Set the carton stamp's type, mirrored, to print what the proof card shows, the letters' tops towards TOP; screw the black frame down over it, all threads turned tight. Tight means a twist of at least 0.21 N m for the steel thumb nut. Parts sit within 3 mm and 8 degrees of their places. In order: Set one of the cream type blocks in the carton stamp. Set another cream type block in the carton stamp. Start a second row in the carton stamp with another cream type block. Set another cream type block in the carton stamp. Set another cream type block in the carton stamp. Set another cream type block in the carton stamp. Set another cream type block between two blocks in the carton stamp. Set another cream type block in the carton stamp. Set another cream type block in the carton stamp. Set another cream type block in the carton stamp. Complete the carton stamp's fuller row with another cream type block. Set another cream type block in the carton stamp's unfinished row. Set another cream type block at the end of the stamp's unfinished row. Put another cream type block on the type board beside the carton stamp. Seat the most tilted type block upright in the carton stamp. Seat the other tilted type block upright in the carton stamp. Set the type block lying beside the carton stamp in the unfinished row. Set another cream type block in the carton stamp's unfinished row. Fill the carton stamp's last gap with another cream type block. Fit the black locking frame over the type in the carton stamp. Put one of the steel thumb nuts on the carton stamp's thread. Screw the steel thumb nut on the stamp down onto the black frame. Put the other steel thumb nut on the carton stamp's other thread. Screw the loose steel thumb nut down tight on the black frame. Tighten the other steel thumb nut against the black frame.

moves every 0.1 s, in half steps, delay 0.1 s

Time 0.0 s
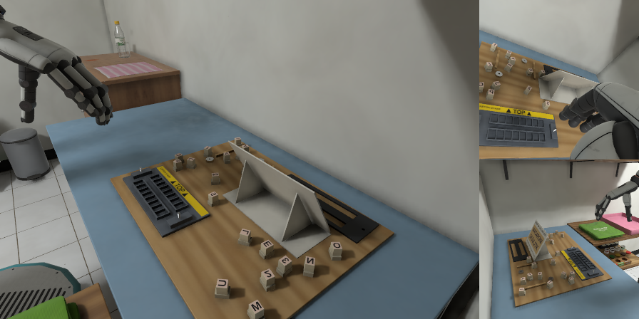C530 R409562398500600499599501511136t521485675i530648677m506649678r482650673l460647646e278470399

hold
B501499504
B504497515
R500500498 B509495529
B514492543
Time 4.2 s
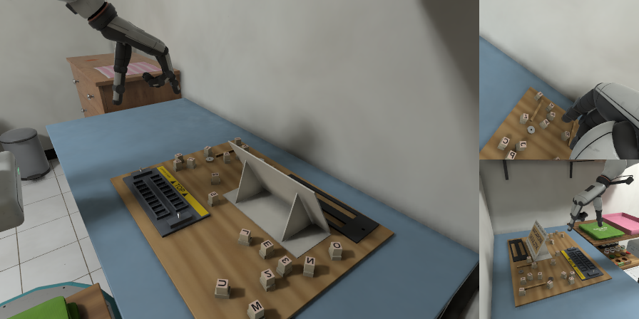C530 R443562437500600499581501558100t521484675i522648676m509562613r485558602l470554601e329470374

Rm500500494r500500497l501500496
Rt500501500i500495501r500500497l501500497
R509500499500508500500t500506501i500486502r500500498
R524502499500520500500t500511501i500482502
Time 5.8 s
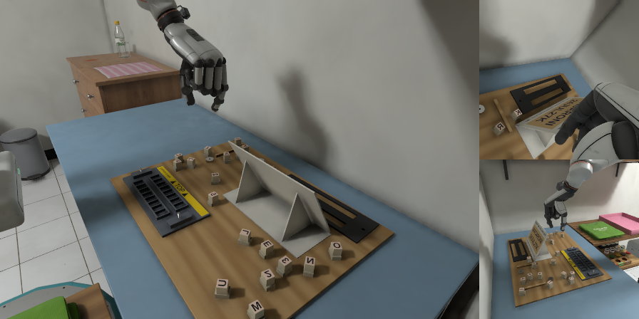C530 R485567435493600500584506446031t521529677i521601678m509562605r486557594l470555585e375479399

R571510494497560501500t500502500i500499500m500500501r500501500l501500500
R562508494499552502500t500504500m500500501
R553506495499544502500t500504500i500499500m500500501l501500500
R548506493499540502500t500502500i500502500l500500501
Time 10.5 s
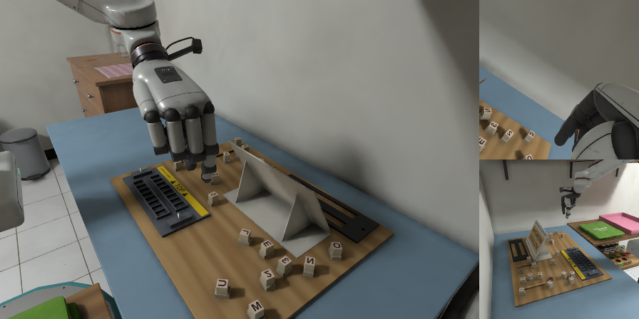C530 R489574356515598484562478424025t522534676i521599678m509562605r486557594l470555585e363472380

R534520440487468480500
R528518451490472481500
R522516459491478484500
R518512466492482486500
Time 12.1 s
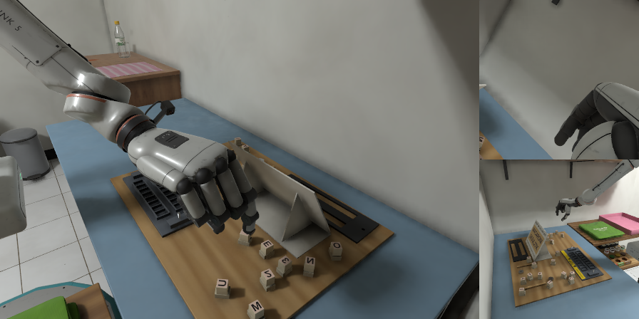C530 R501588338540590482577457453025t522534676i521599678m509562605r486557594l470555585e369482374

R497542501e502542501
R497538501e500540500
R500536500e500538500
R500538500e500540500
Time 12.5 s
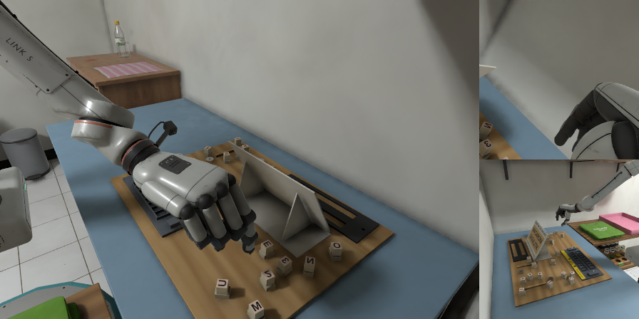C530 R501598338540590482577457453025t522534676i521599678m509562605r486557594l470555585e369491374

R498530499e496538500
R497516501e490528503
hold
hold
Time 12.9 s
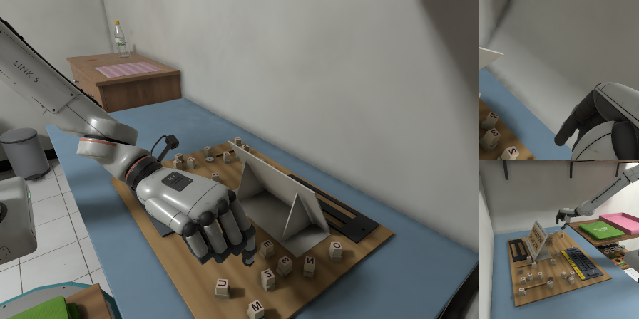C530 R501603338540590482577457453025t522534676i521599678m509562605r486557594l470555585e368497374

hold
hold
R498500499499500502500
R497498490503500508500
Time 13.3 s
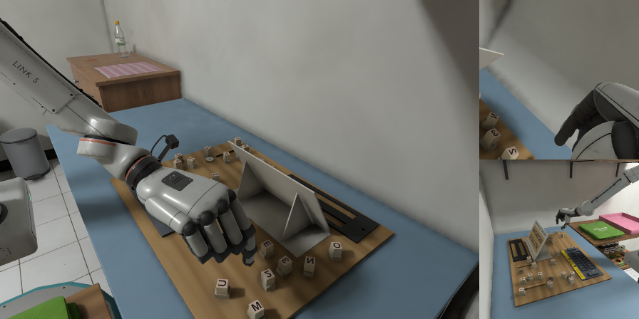C530 R501603338539590482577457453025t522534676i521599678m509562605r486557594l470555585e368496374

R497496481505500515500
R495494479506500517500
R496496483507498516500
R496496488506496513500
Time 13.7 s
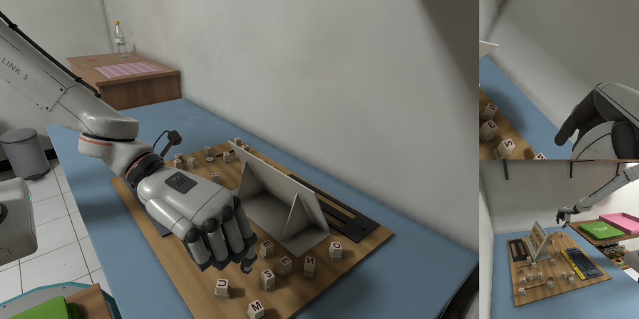C530 R500603334528595486581469451025t522534676i521599678m509562605r486557594l470555585e368496373

R497498490505494510500
R497500492505494510500
R498500495505494510500
R497502497505494509500
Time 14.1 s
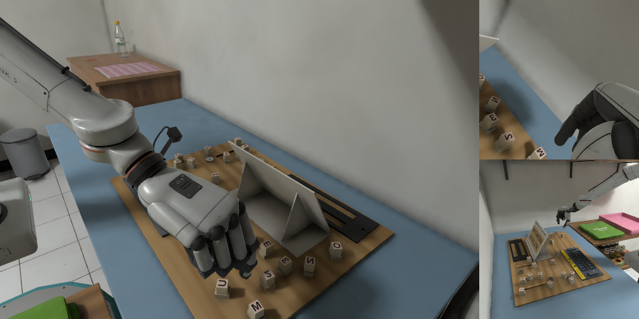C530 R499604332521597491586477454025t522534676i521599678m509562605r486557594l470555585e369497371

R497504497503492508500
R497504497503490510500
R496504499503490510500
R495508502503488510500
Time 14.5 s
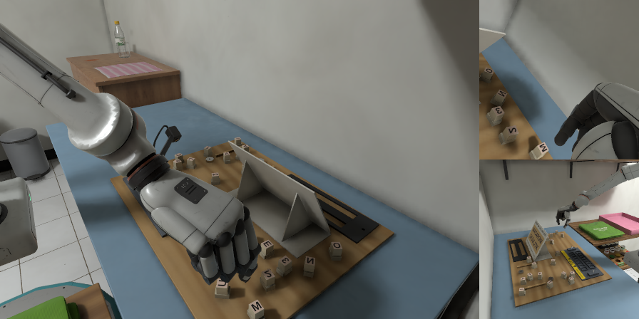C530 R499605332514599495590485459025t522534676i521599678m509562605r486557594l470555585e371498370

R497510503503486510500
R496512505503482510500
R494514509503480510500
R495520513502474512500
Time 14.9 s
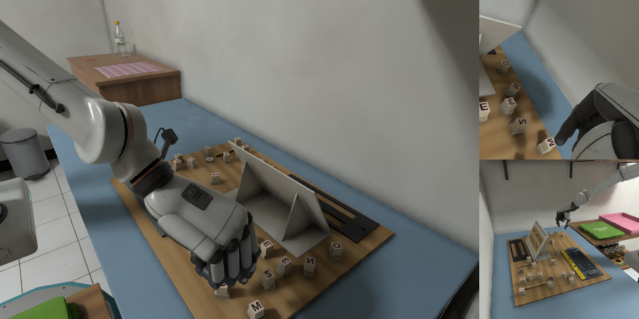C530 R497608333507600498595493471025t522534676i521599678m509562605r486557594l470555585e373499368

R495526519502468512500
R495526517503472510500
R496524516502480505500
R497514507501488503500
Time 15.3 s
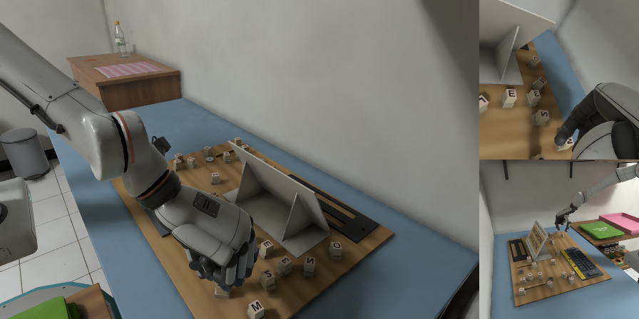C530 R497614337500600499600500490025t522534676i521599678m509562605r486557594l470555585e377501365

R497506503
hold
hold
R497508501501502498500
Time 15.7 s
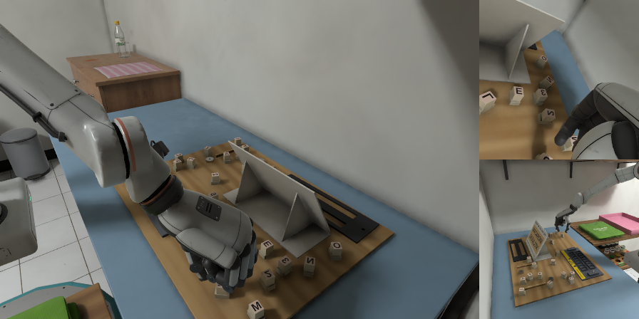C530 R496615337499600500600501493025t522534676i521599678m509562605r486557594l470555585e378502365

R499520502501504498500t500504500i500496500
R499528502500504500500
R499528502t500504500i500496500
R497520501t500503500i500496500
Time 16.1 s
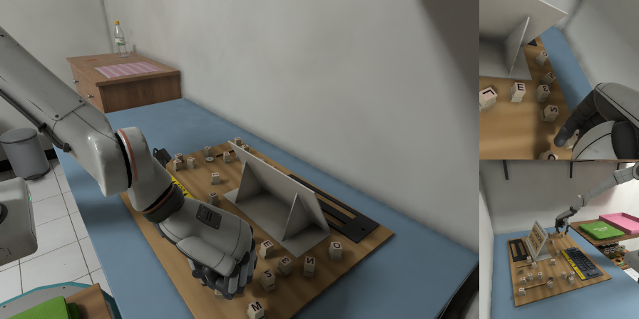C530 R496621337499600500600501490020t522538676i522596678m509561605r486557594l470555585e380503364

R498510499t499503500i499496500
R498502499t499503500i499496500
Rt499503500i500495500
Rt500504500i501495500
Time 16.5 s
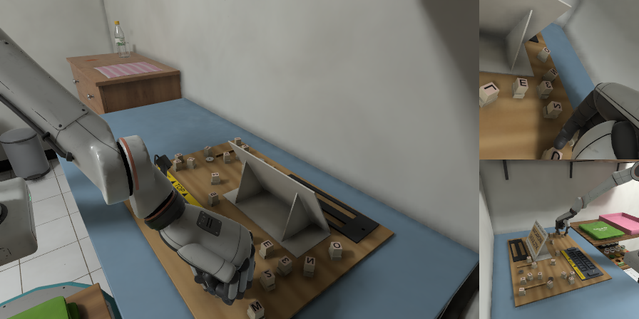C530 R496622337499600500600501490014t521541676i521592678m509561605r486557594l470555585e381503364

Ri501495500
R497492501t500504500i500495500
R497486501t500503500i500495500
R497468503500502500500t500504500i500495500
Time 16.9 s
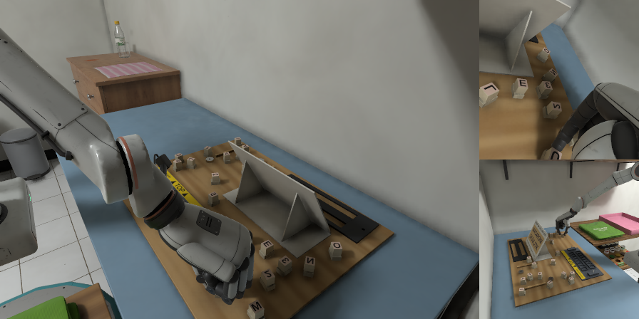C530 R496621337499600500600501490007t521545676i522586678m509561605r486557594l470555585e380503364

R495454507500506500500t500500499i500498500
R490444515500514500500t500505499i501495498m500500499r500501498l500500498
R482450525500522500500t501509497i502490496m500500495r500500496l501500496
R478466530500526500500t501513497i502489496r500500496
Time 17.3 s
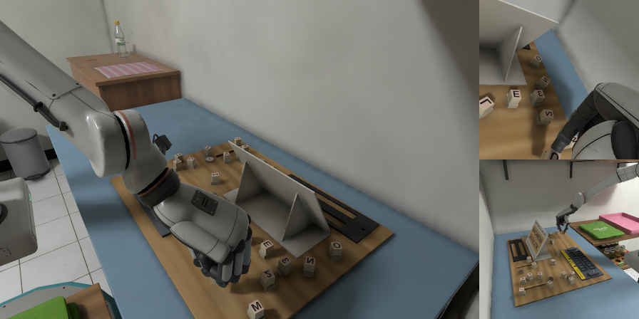C530 R494611340500600500598500480006t521545676i523584678m509562604r486557592l470555583e373499368

R476484529499528502500m500500495r500500496l501501496
R476494529499528502500m500500495r500500496l501501496
R477498532499528502500i501489497r500500496
R475500535499530502500m500500496r500501496l500501497
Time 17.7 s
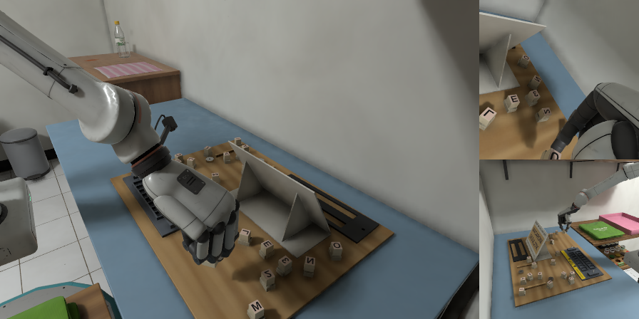C530 R489609346500600500591500460005t521546676i523584678m509562597r486557587l470556578e368496373

R473500537499534502500m500500496r500501496l500501497
R466498543497540501500
R461500551499548502500m500500496r499501496l500501497
R457500556499554502500m500501496l500501497
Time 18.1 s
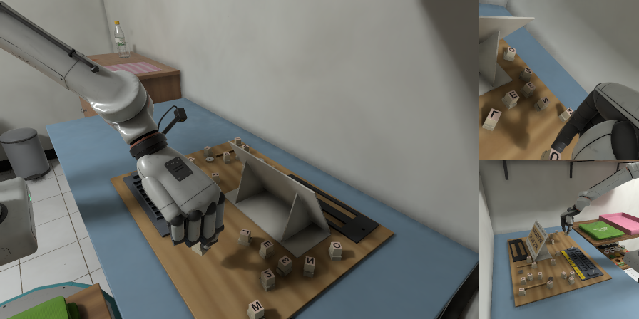C530 R483608355501600500575499433005t521546676i522583678m509562593r486558583l470558575e364495378

R455500560499560502500
R451500565499562504500m500501497r500502499l500501499
R450502566499562504500
R451502565500560504500
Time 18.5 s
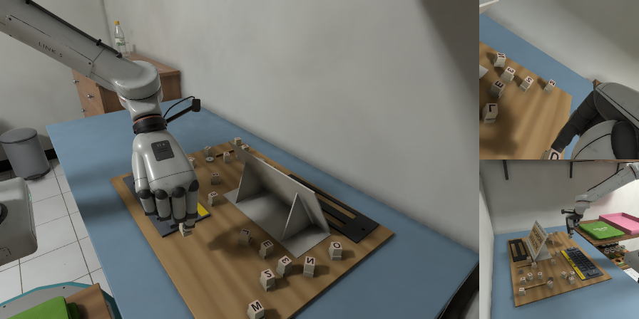C530 R473608368502600499537498407006t521546676i522584678m509564589r486559580l469559573e365495383

R450502566502562505500r499502499
R452502563502562505500
R451502565502562505500
R451502565502560505500
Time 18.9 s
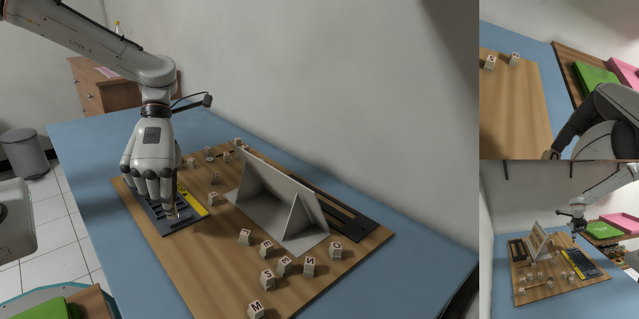C530 R463608381502600498490498400006t521546676i522584678m510564589r485561580l469559573e371498389

R448504566503562503500
R449504564503562503500
R448502566503562503500
R452502563503560503500
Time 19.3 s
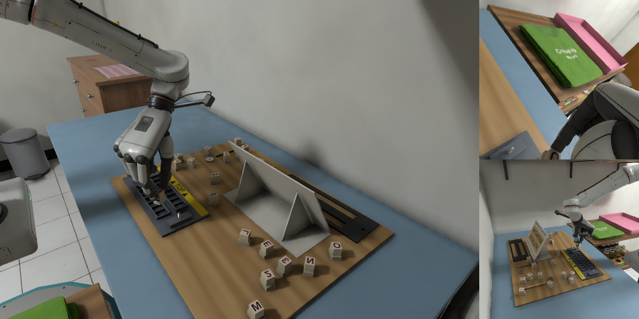C530 R452608395502600497446499416006t521546676i522584678m510564589r485561580l469559573e377501393

R455500560505556504500
R462506547505544504500
R475512531503530503500
R485514516503516503500
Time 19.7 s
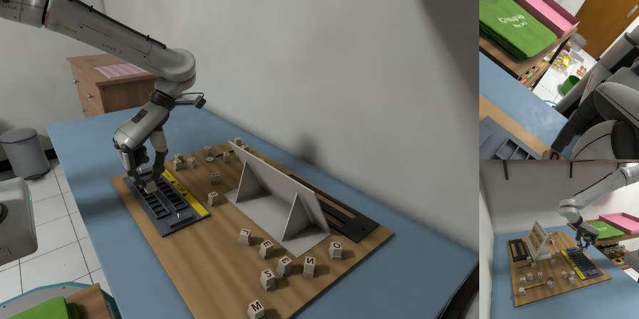C530 R444609405501600497421499439006t521546676i522584678m510564589r485561580l469559573e380503395

hold
R497500501
R497498501504500501500
hold
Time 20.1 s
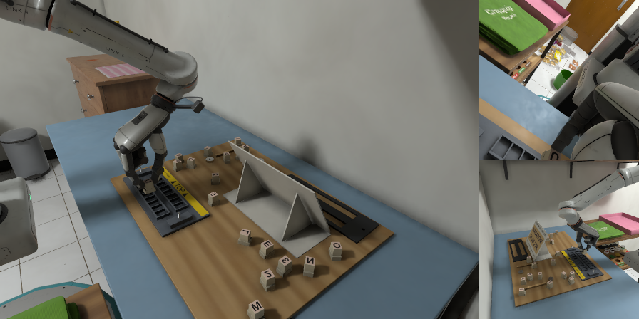C530 R443610406500600498419499441006t521546676i522584678m510564589r485561580l469559573e381503395

hold
R498512499
R498526499500502500500
R498530499
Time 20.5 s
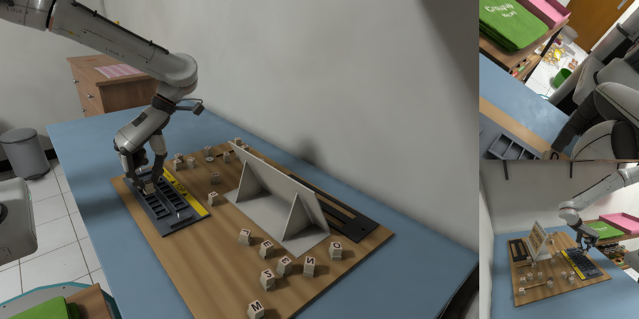C530 R443613406500600499419499441006t521546676i522584678m510564589r485561580l469559573e382504396

R498526499
R498522499
R498518499
R498512499
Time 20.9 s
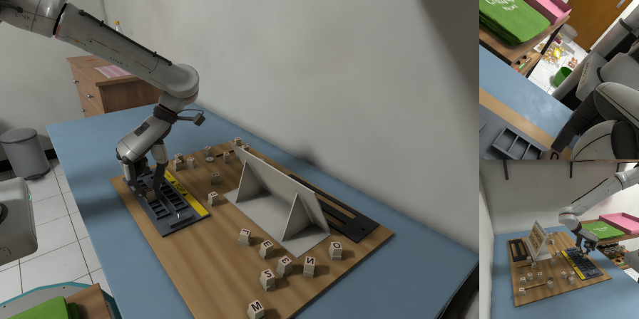C530 R443618406500600498419499441006t521546676i522583678m510564589r485561580l469559573e384505397

R498508499
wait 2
Rt501509498i501492498
Rt500503499i500497499
Rt500499500i500501500
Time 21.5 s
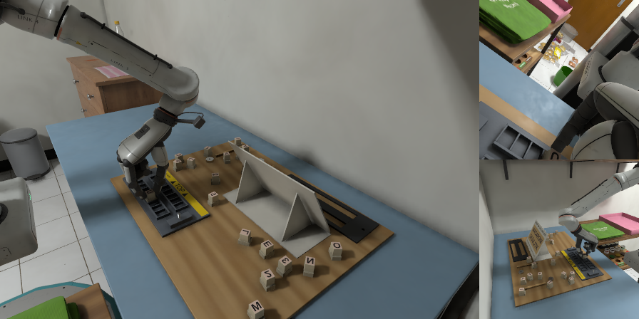C530 R443619406500600499419499441007t521545676i522584678m510564589r485561580l469559573e384506397

Rt500499500i500501500
Rt500498500i500502500
Rt500498500i499502500
Rt500494500i499508500m500499503r500499502l500499502
Rt500489500i499512500r500500505l500500504
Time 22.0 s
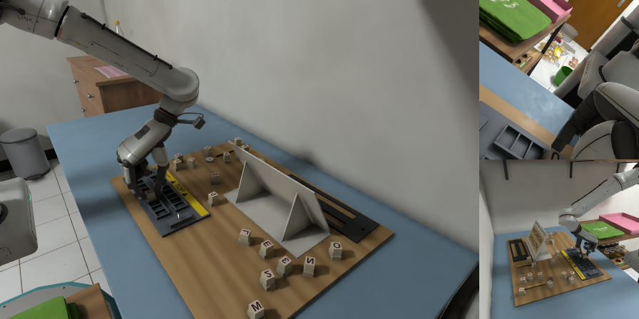C530 R443620406500600499419499441012t521542676i522588678m510563589r485561580l469559573e384506397

Rt500491500i499512500m500499510r500498505l501497507
Ri500507500m500499507r500497509l501499504
Rm500497507r500498507l501498506
Rm499498505r500499507l501499505
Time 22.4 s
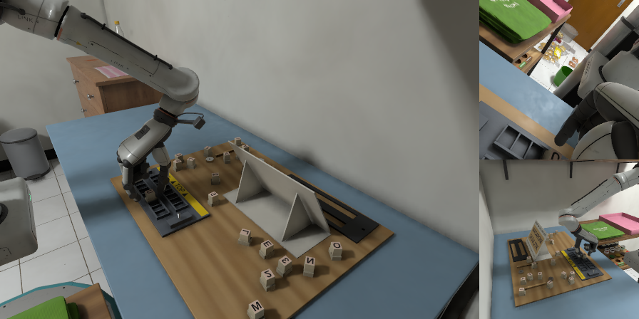C530 R443620406500600499419499441025t521534676i521599678m510561598r486557589l469557580e384506397

R498496499m499499505r500500503l501498504
R502480501500498500500r500500502l501500502
R510464506499492497500m500501502r500500501l501500501
R531466519499476497500m500501502
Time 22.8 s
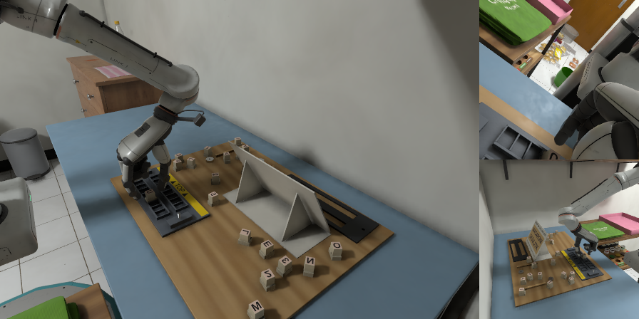C530 R444616407501600498421500439025t521533676i522600678m509560603r486558593l470556584e383505397

R552480531497462497500m500501502
R569490542495450496500m500501502l500500501
R576498547496444494500m500501502
R578500548496442494500m500501501
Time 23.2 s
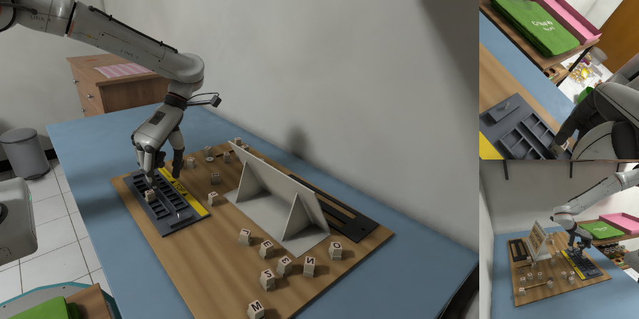C530 R459613415503600497446499416026t521533676i522600678m509561605r486557594l469556585e387509403

R579500546497440492500
R581500547499440491500
R579498546500442489500
R570498540499448491500
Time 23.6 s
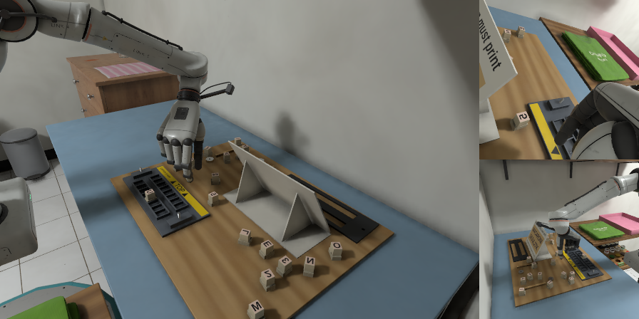C530 R476613426508600497487498401026t521533676i522600678m509561605r486557594l469556585e389513409

R561500535501454492500
R541512522503468493500
R521518513502482494500
R507514505
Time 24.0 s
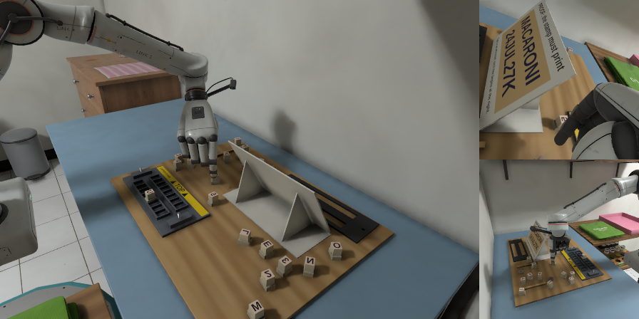C530 R486615432511599500512499401026t521533676i522600678m509561605r486557594l469556585e390515411

hold
hold
hold
R499506497t501504500i500494500
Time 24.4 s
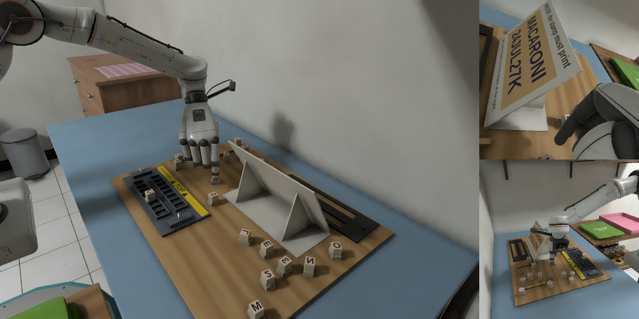C530 R486616432512599500512499401026t521533676i522600678m509561605r486557594l469556585e390514411

R499516497
R499524497t500504500i499494500
R499522497501502498500t500503500i500494499
R499516497t500503500i500494499
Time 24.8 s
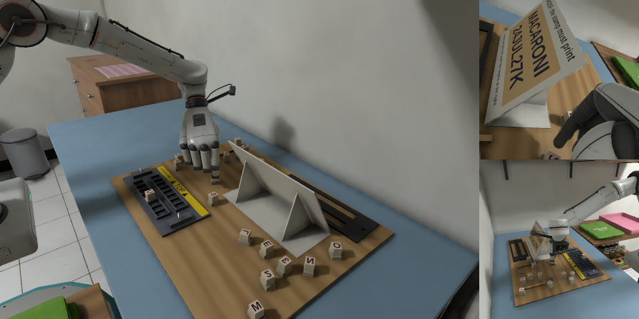C530 R486620432513599500512499401018t521538676i521593678m509561605r486557594l469556585e391516412

R498508499t500503500i500494500
Rt500504500
Rt500504500i500496500
Rt500504500i501494500
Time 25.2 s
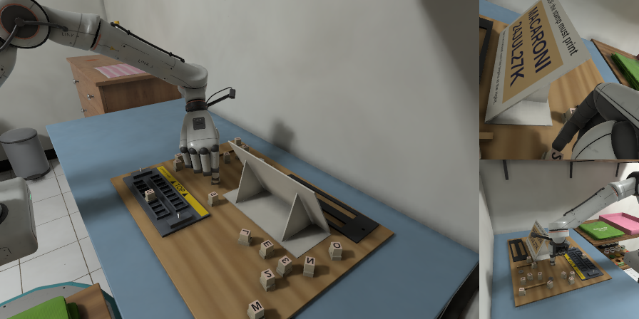C530 R486622432513599500511499401011t522542676i522587678m509561605r486557594l469556585e391516412

Rt500504500
Rt500504500i501495500
Rt499504500i500494500
R499494497t500502499i500496499
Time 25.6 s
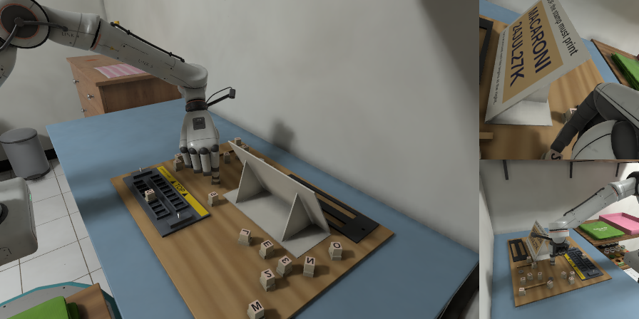C530 R486622432513599500511499401006t522545677i523583679m509561605r486557594l469556585e391516412

R499486497t500506498i501492497m500500497r500500497l501500497
R496468499500498500500t501512496i502489495m500499495r500500496l501501496
R489452496500496500500i502489496m500500495r500500496
R462444487500490500500t502513497m500500495r500500496l501501496
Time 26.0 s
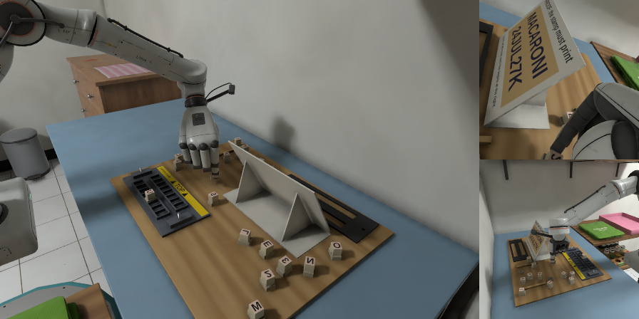C530 R485616431513599501513499401004t521546676i523581678m509561601r486557590l470556581e388513411

R432446477500480500500m500500495r500500496
R407464468500472500500t501512497m500500496r500501496l501501497
R394486463500470500500i502488496m500500496r500501496l500501497
R388498462499468502500m500500496r500501496l500501497
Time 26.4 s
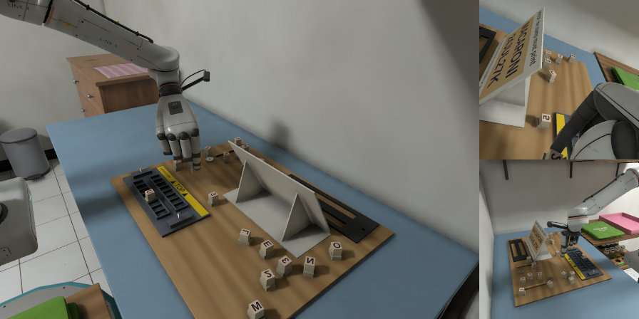C530 R467608425513599504532499405004t522546676i523581678m509562596r486558585l470558577e368499399

R384500461499466502500
R389500461499468502500m500500496r500501496l500501497
R398500464499470502500
R425506473499478502500m500501497r499501497l500501498
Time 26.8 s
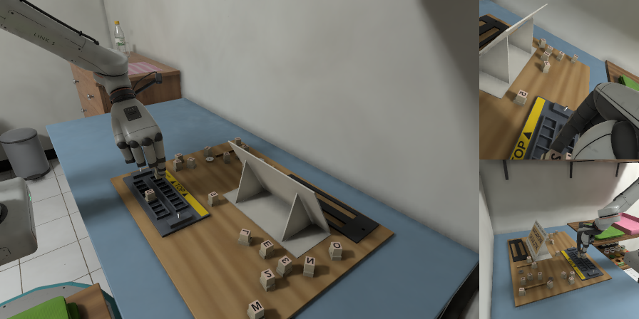C530 R443608417512599507555499416004t521546676i523581678m509562591r486559581l469559573e345492383

R453512484499488504500m500502498r499502498
R480510492499496504500
hold
hold
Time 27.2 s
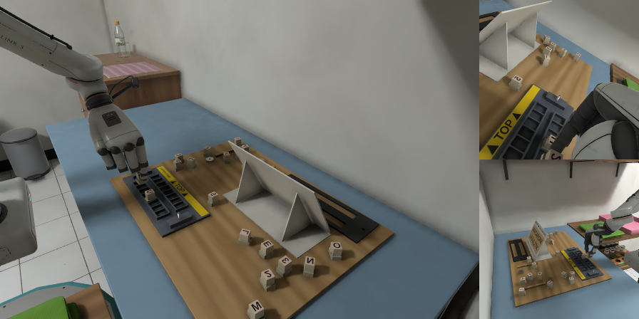C530 R437610415511599507560499420005t521546676i523581678m509564589r485560579l469559573e340492379

hold
hold
hold
R500516500500506500500
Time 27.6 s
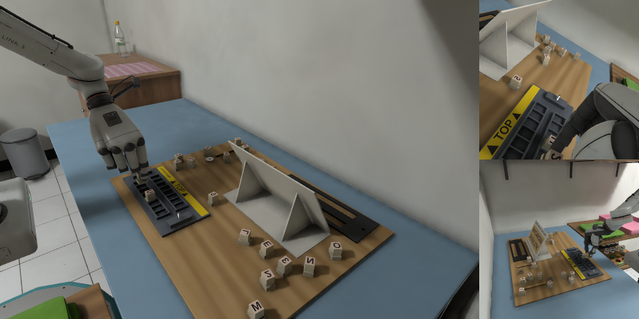C530 R437610415510599507559499419005t521546676i523581678m509564589r485560579l469559573e340492379

R500532500500510500500
R500534500500508500500
R500528500
R498522499
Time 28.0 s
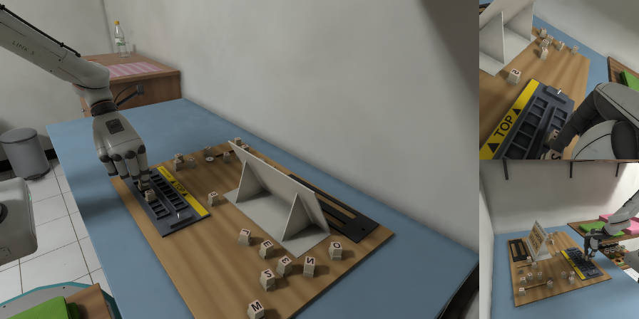C530 R437617415511599506555499417005t521546676i523581678m509564589r485560579l469559573e345492384

R498516499t502512497
R501512498
R501510498
hold
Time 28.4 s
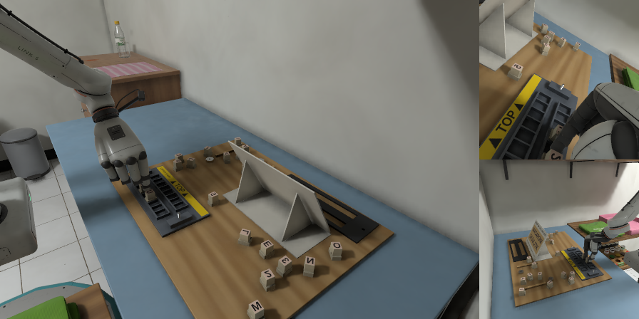C530 R437620415511599506555499417005t522546676i523581678m509564589r485560579l469559573e347492385

hold
Rt501509498i501491498
Rt500503499i500497499
Rt500499500i500501500
Rt500499500
Rt500498500i500502500
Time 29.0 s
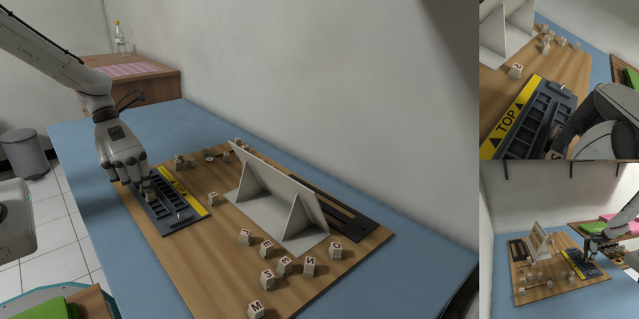C530 R437620415511599506555499417008t522544676i523582678m509564589r485560579l469559573e347492385

Rt500498500i500503500
Rt500497500i499504500
Ri499504500m500499502r500499501l500499501
Rt500501500i499504500m500497505r500500504l501497504
Rr500500504
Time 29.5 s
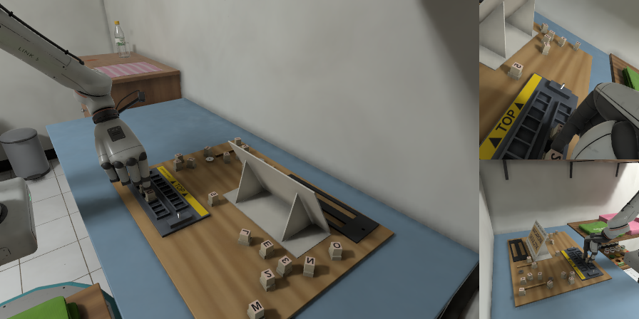C530 R437620415511599506555499417012t521541676i522586678m509563591r486560580l468559573e347492385

R500496500m500500503r500499503
R500484500i500502500m500501502r500499502l500500502
R499472497m500501502r500499502
R499476497m499501505r500500503l501500502
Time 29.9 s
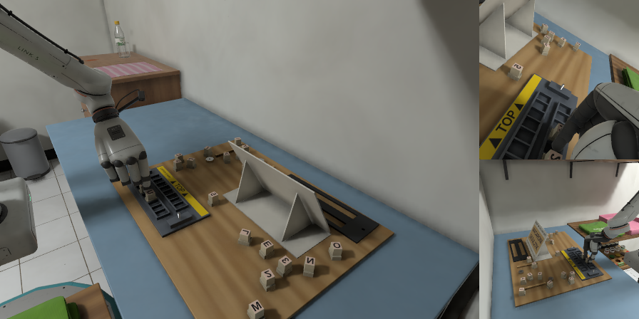C530 R437618415511599506555499417011t522543676i522589678m510562595r486559585l469557577e345492384

Ri499500500m499502505r500501504l501499505
Rm499502505r500501505l501499505
R500500500m500500503r500500503l501499504
Rm500500503r500500503l501500503
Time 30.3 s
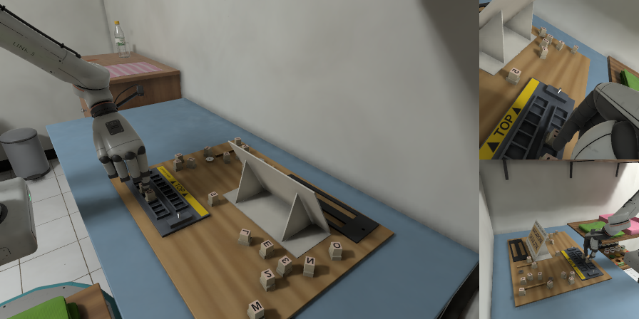C530 R437616415511599506555499417012t522543676i522590678m509564601r486559590l469556582e345492383

Rr500499502
R502494505t500494500i500506500m500500502r500499502
R505482515t500490500i500510500m500499502
R513480537499496504500m499499502r500499501
R525488568496490505500i500505500r500499501
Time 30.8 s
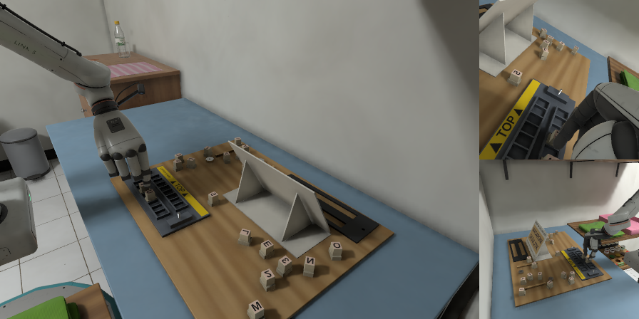C530 R438614418511599506555499417022t521536677i522597678m509563604r486558593l470556585e346492384

R533498590496488505500m500499501r500499501
R536500600495488507500i499500500
R535500602497488507500
R535500602498486506500
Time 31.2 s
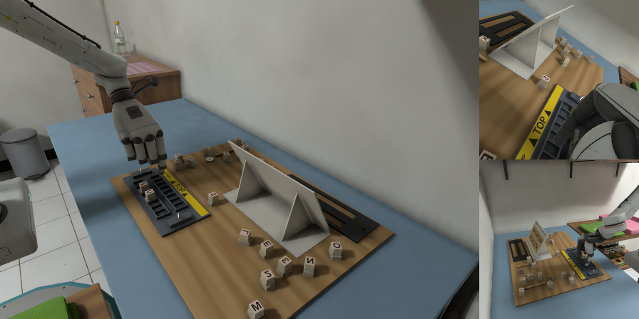C530 R445613438505600502562498422026t521533676i522599678m509562605r486557594l470556585e358496398

R535500597499486504500
R534500593499488504500
R525506568499492504500
R514516542
